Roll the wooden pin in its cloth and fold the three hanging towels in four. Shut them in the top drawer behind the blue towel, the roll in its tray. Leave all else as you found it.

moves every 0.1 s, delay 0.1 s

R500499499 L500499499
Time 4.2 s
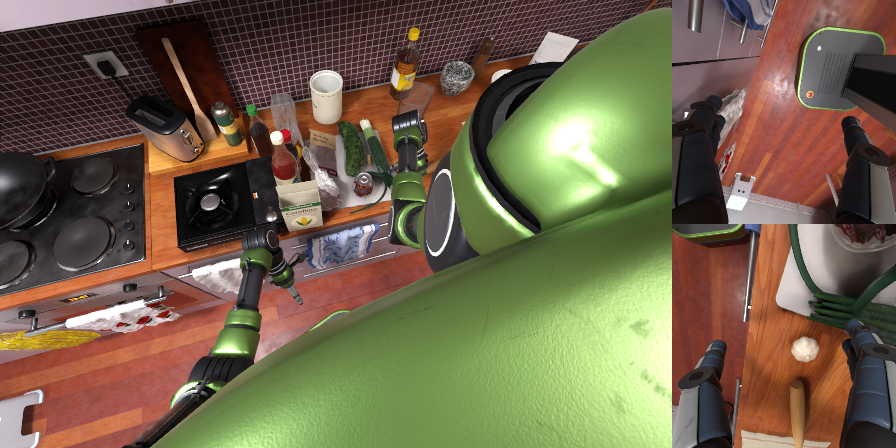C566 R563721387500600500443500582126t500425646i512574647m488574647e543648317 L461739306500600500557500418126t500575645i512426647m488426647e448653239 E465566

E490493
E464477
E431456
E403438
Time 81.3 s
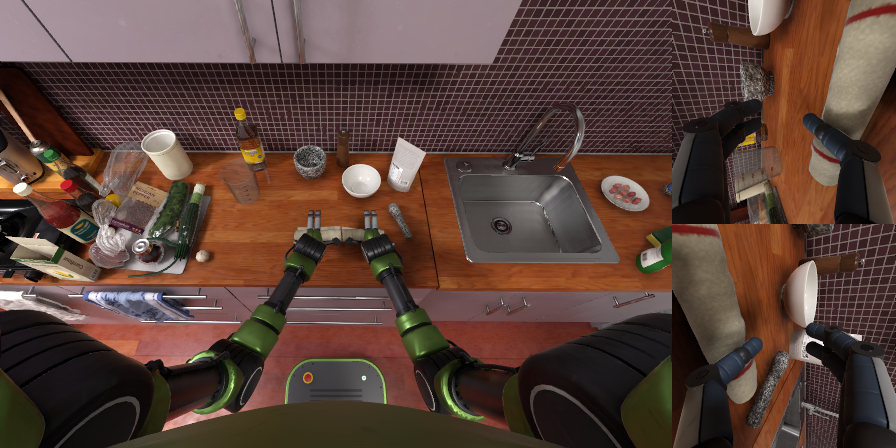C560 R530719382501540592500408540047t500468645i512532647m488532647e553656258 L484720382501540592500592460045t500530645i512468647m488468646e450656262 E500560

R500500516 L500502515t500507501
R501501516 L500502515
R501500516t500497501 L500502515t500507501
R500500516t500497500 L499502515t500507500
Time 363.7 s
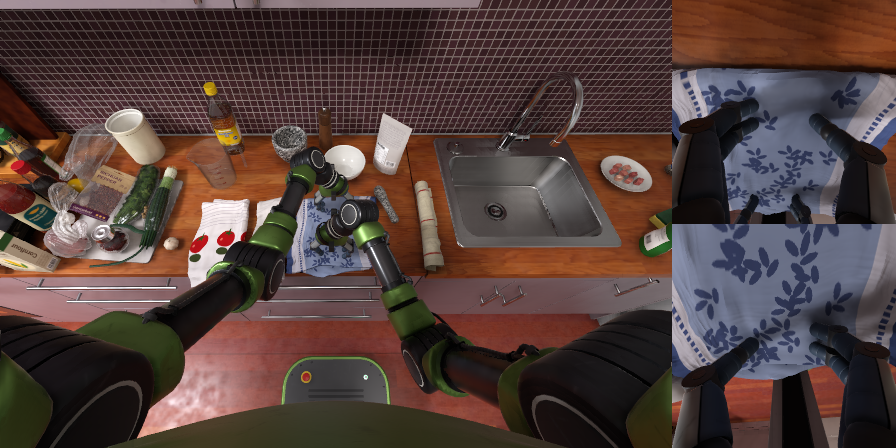C560 R499709347502600500600498499056t500463645i512536646m488536646e548655267 L500709390498600503600502499055t500537645i512465647m488464647e460637306 E500560

R499507499 L500507499
R500504499500501500500
R500503499 L499503499
R500502500t500498501m500500501 Lt500501501
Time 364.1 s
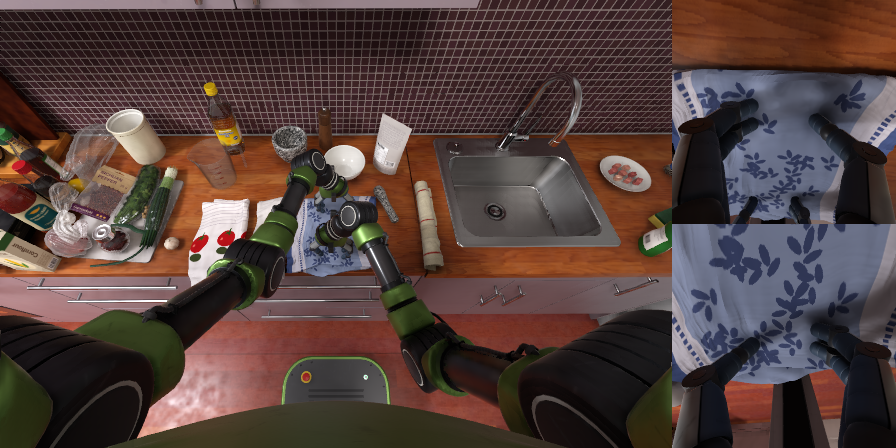C560 R498710348502600501600498499055t500464645i512537646m488536646e548655268 L499710391498600504600502499055t500536645i512464647m488464646e461636308 E500560

R500502499500500500500i500499501
Rm500499501
R500503499t500497500i500498500
hold
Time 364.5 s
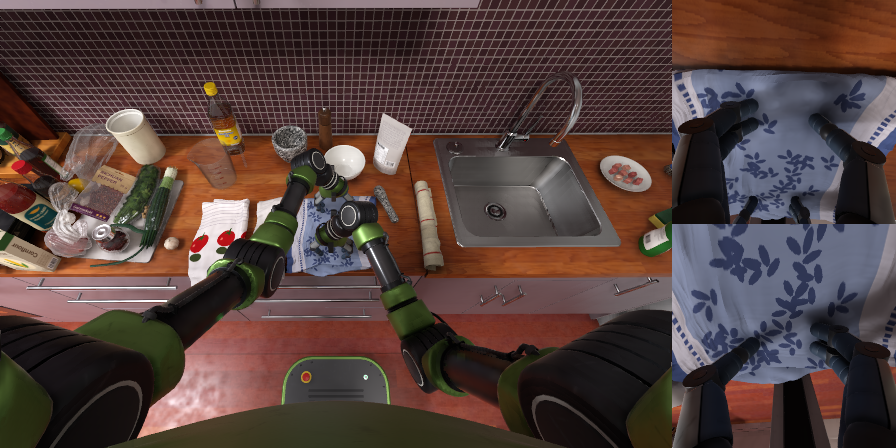C560 R498710348502600500600498499055t500464646i512537647m488536647e548655268 L499710391498600504600502499055t500537645i512464647m488464646e461636307 E500560

hold
Rt500504500i500495500m500494500 Lt500495500i500505500m500505500
L499502498
R500502499t500505500i500495500 Lt500495500i500505500
Rt500505500i500495500m500494500 Lt500495500i500505500m500505500
Rt500505500i500495500m500494500 Lt500495500i500505500m500505500
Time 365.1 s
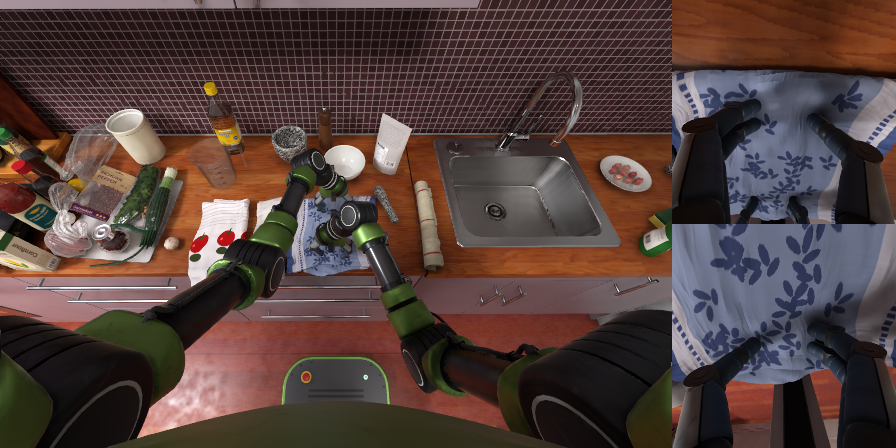C560 R498710348502600501600498499050t500466645i512533647m488533647e548655268 L499710391498600504600502499049t500533646i512468647m488467646e461636307 E500560

Rt500505500i500495500m500494500 L500503498t500495500i500505500m500505500
Rt500505500i500495500m500494500 Lt500495500i500505500m500505500
Rt500505500i500495500m500494500 L499502498t500495500i500505500m500505500
Rt500505500i500495500m500494500 L499502498t500495500i500505500m500505500
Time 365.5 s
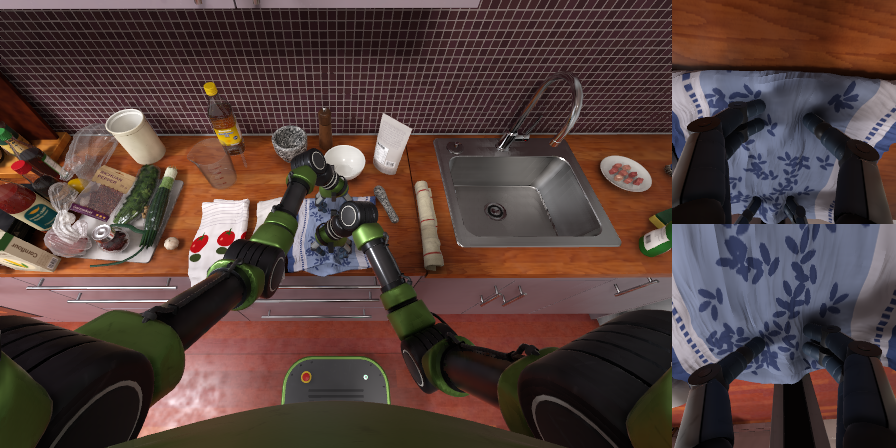C560 R498710348502600501600498499040t500471645i512528647m488527647e548655267 L500710391498600504600502499040t500529646i512472647m488472646e461636307 E500560

Rt500505500i500495500m500494500 Lt500495500i500505500m500505500
Rt500505500i500495500m500494500 Lt500495500i500505500m500505500
Rt500505500i500495500m500494499 L499503498t500495500i500505500m500505500
Rt500505500i500495500m500494499 Lt500495500i500505500m500505500
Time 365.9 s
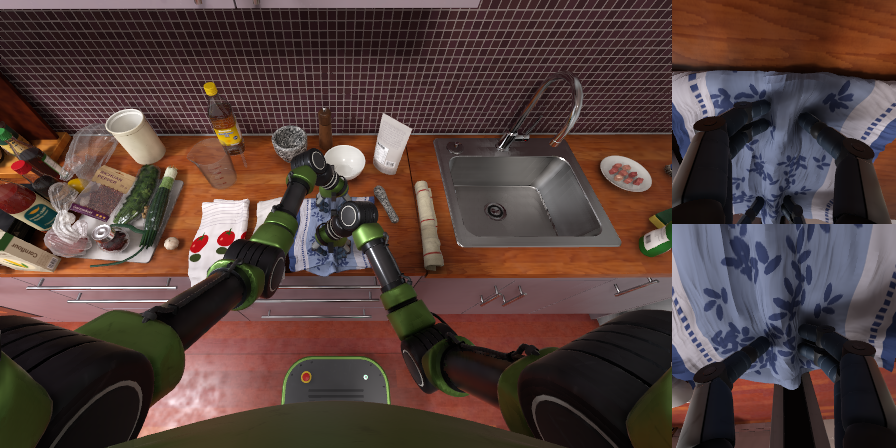C560 R498710348502600501600498499029t500476645i512523646m488522647e548655267 L499710391498600504600502499030t500524646i512477647m488477646e461636307 E500560

Rt500505500i500495500m500494500 Lt500495500i500505500m500505500
Rt500505500i500495500 Lt500495500i500506500m500504500
Rt500505500i500495500m500495500 L500502498t500495500i500506500m500505500
Rt500505500i500495500m500495500 Lt500495500i500506500
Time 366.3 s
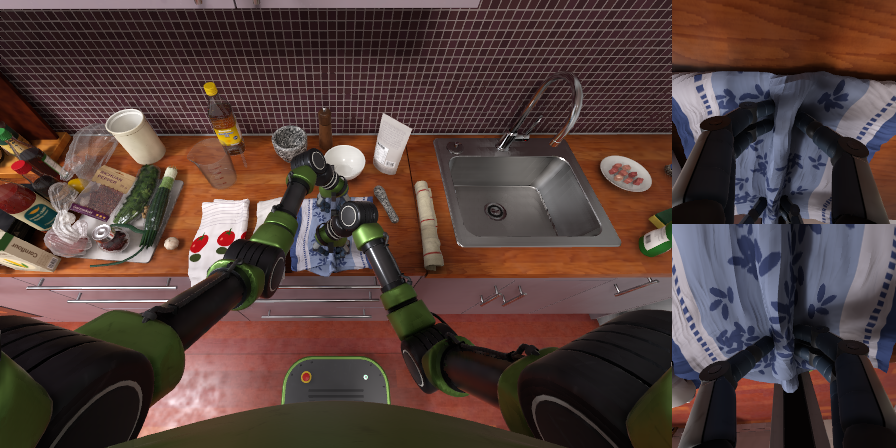C560 R498710348502600501600498499018t500481645i512518646m488516647e548655267 L499710391498600504600502499020t500519646i512482647m488482646e461636307 E500560

Rt500505500i500495500m500495500 Lt500495500i500506500m500504500
Rt500505500i500495500m500495500 L499503498t500494499i500506499m500505500
Rt500505500i500495500m500494500 Li500507499
Rt500501500i500495500m500494500 L499503498t500499500i500507499m500505500
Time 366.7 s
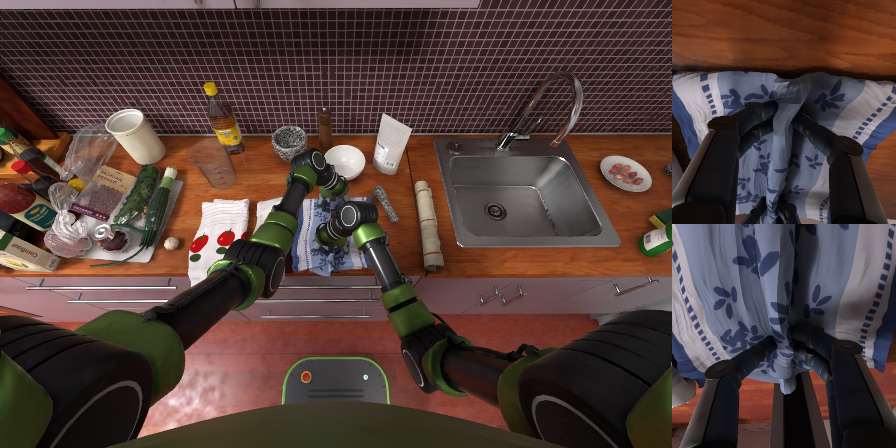C560 R498710348501600501600499499010t500485646i512513647m488512647e548655267 L500710391498600504600502499011t500515646i512488647m488486647e461636307 E500560

Rt500500499i500494500m500493499 Lm500505500
Ri500494500m500497499 Li500502499m500505500
R500502498i500493499 Lm500506499
Ri500495499 L500502498m500506499
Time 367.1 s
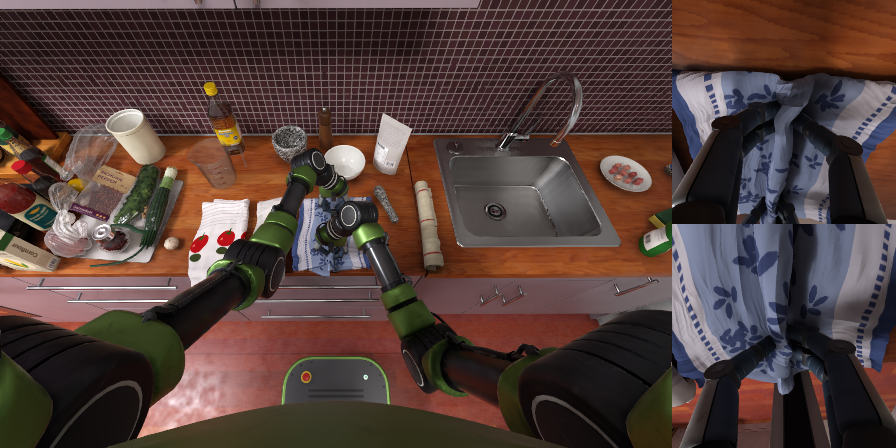C560 R498710348502600501600498499009t500484646i512509648m488510647e548655267 L499710391498600504600502499009t500515646i512489647m488489647e461636307 E500560

Rt500511496i500491496m500490496 Lt500494498i500505498m500504498
Rt500520490i500485492m500483492 Lt500485493i500512495m500511495
R500503498t500527486i500479489m500478489 Lt500476488i500519491m500518491
Lt500474486i500521490m500520490
Ri500481490 L500502498
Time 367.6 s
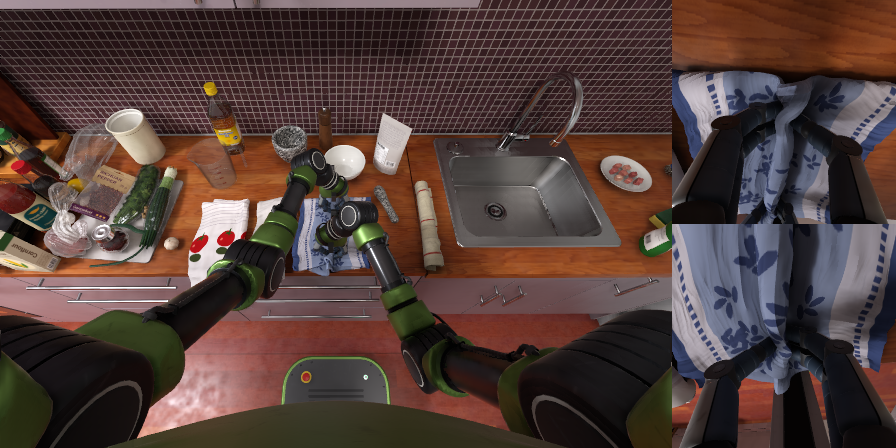C560 R498710348502600501600498498003t500486644i512507646m488507646e548655267 L499710390498600504600503499004t500513645i512491646m488491646e461636306 E500560

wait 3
L500503499
R500503498
L500502498
hold
hold
R500502498
hold
hold
L500503499
hold
hold
L500502498
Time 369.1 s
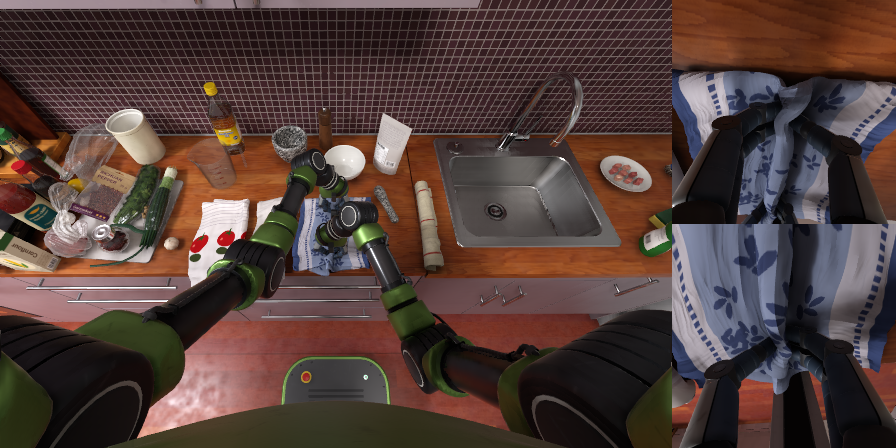C560 R499710348502600501600498498003t500486644i512507646m488507646e548655267 L499710390497600504600503499003t500512644i512492646m488491646e461636307 E500560

hold
R500503498
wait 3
R500497498 L500497498
R500491498 L499491498
R499483497 L499483498500500499500
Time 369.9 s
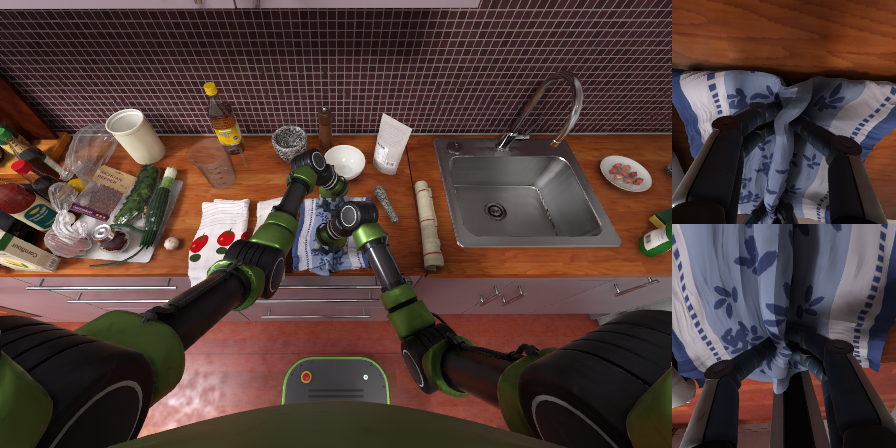C560 R499710348502600501600498498003t500486644i512507646m488506646e548655267 L499710390497600504600503499003t500512644i512492646m488491646e461636306 E500560

R499475497 L500475498
R499470496 L500469497
R500469496 L500468497
R500469496 L499468497
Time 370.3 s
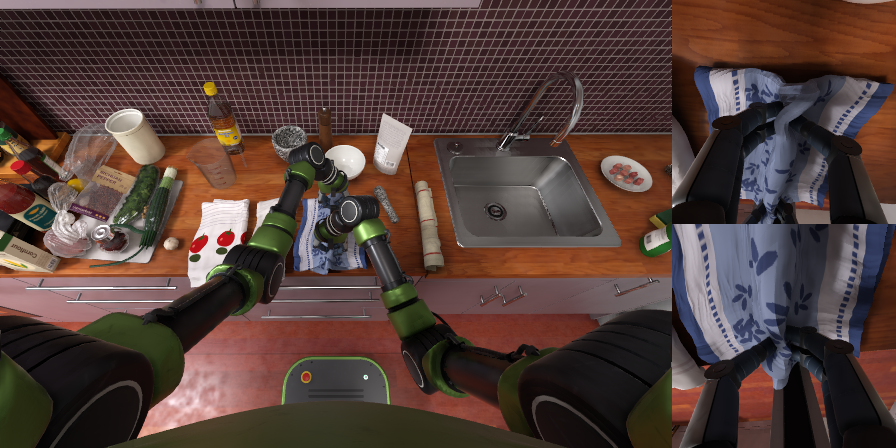C560 R498702347502600500600498498003t500487644i512507646m488506646e548655266 L499702389498600504600502499003t500512644i512492646m488492646e460638304 E500560

R499469497 L498468497
R497468497 L497468497
R496467496 L495467497
R493465494500499502500 L493465496499500501500
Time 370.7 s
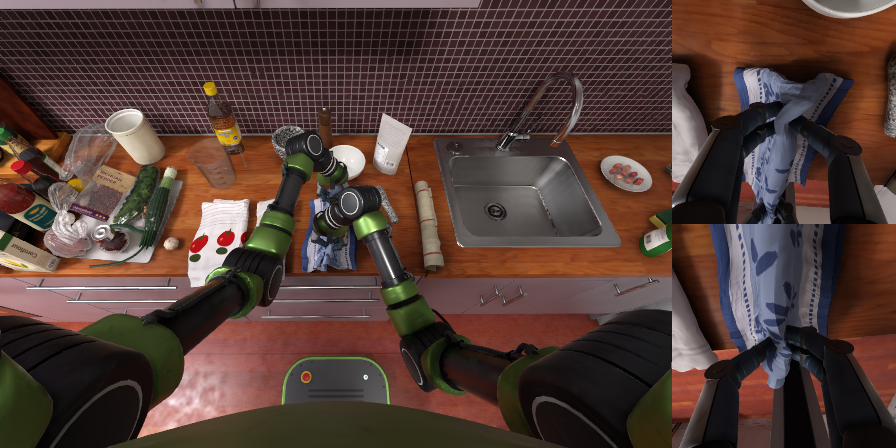C560 R498691346501600501600499499003t500487644i512507646m488506646e547655267 L499691389498600504600502499003t500512644i512492646m488492646e459639303 E500560

R491464493501499503500 L490463494499500502500
R486465491501500504500 L486464492
R481469489502500504500 L481468490499500503500
R476476486502500504500 L475476487
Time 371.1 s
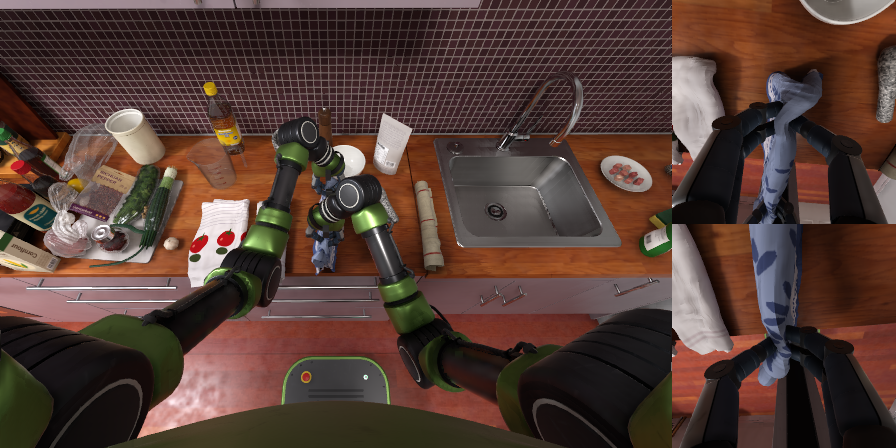C560 R494680344498600502600502499003t500486644i512507646m488506646e546654269 L495680387497600503600503499003t500512644i512492646m488492646e459639303 E500560

R471484484502500504500 L470484485499500503500
R468492482 L466492484499500503500
R467497482501500503500 L466497484
R471500484501500503500 L470500486499500502500
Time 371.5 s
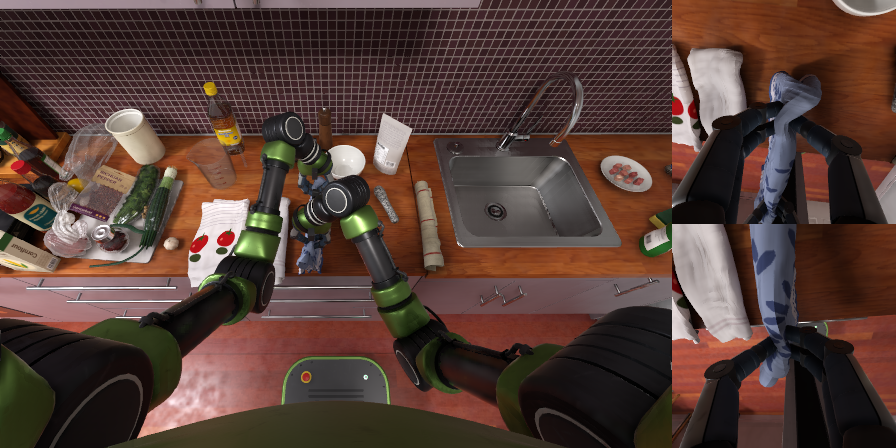C560 R484674340495600504600506499003t500486644i512507646m488506646e544654268 L485674382494600502600506499003t500512644i512492646m488492646e456642300 E500560

R478501487501500503500 L477501489
R487501491t500524487 L486500493
L493500496500500501500
hold
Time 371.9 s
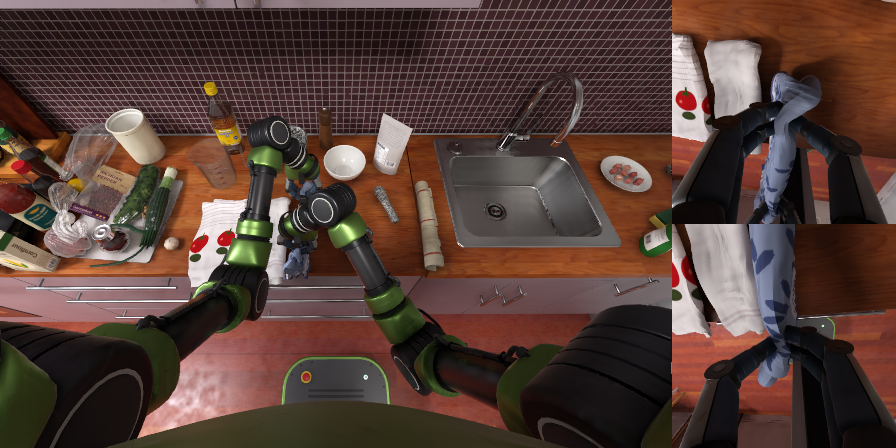C560 R477675336492600505600508499003t500486644i512507646m488506646e544654267 L478675379492600501600508499003t500512644i512492646m488492646e453644297 E500560

hold
hold
L501499500
hold
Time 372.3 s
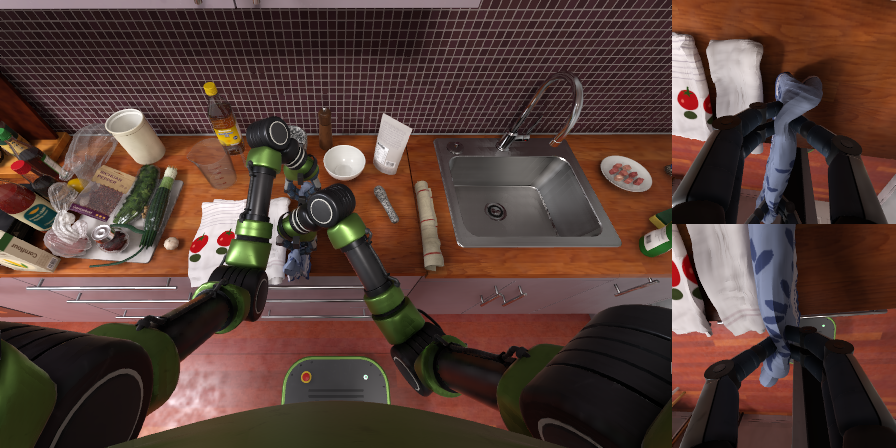C560 R477675336492600505600508499003t500486644i512507646m488506646e543654267 L477675379492600501600508499003t500512644i512492646m488492646e452644296 E500560

hold
hold
hold
hold
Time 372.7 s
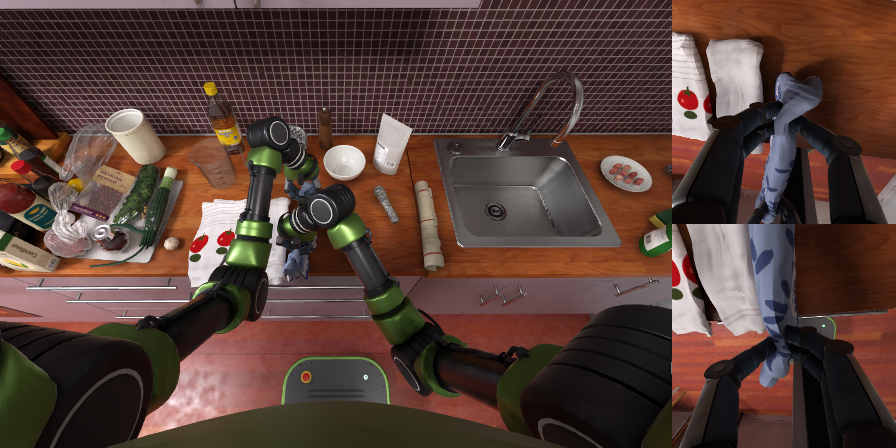C560 R477675336492600505600508499003t500486644i512507646m488506646e543654267 L477675379492600501600508499003t500512644i512492646m488492646e452644297 E500560

hold
hold
hold
hold
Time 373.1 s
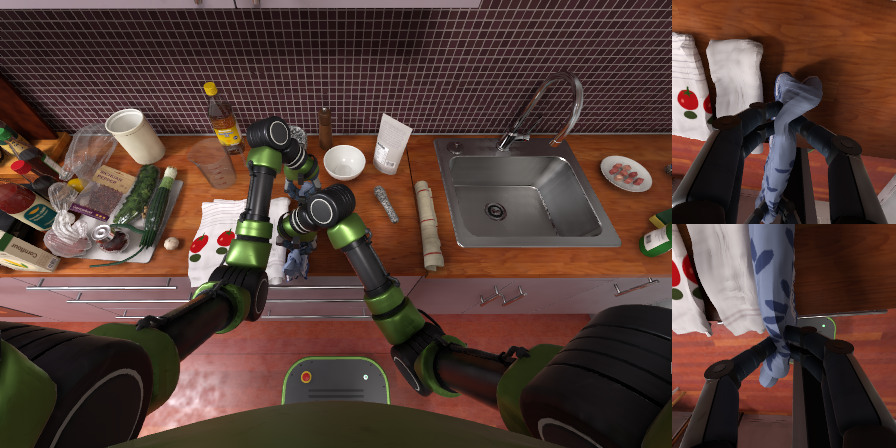C560 R477675336492600505600508499003t500486644i512507646m488506646e543654267 L477675379492600501600508499003t500512644i512492646m488492646e452644297 E500560

hold
hold
hold
hold
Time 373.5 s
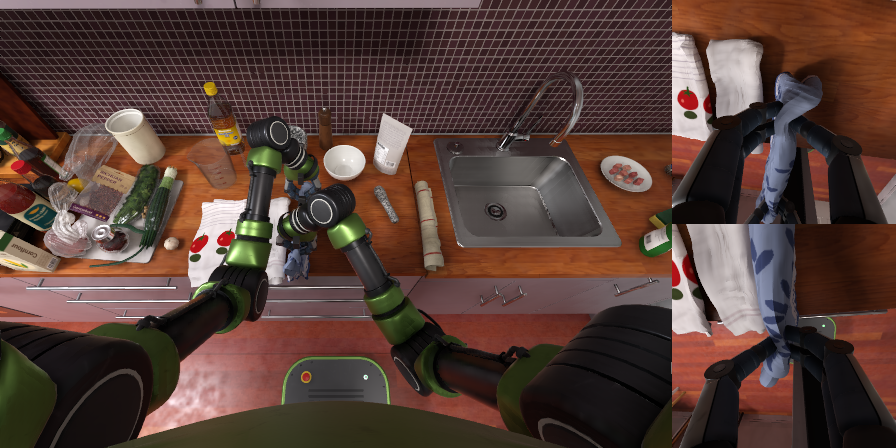C560 R477675336492600505600508499003t500486644i512507646m488506646e543654267 L477675379492600501600508499003t500512644i512492646m488492646e452644297 E500560

hold
hold
hold
hold
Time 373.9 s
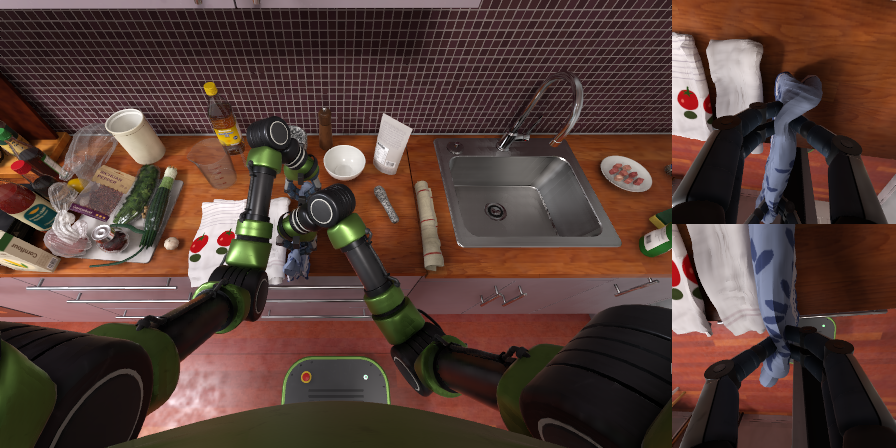C560 R477675336492600505600508499003t500486644i512507646m488506646e543654267 L477675379492600501600508499003t500512644i512492646m488492646e452644297 E500560

hold
hold
hold
hold
hold
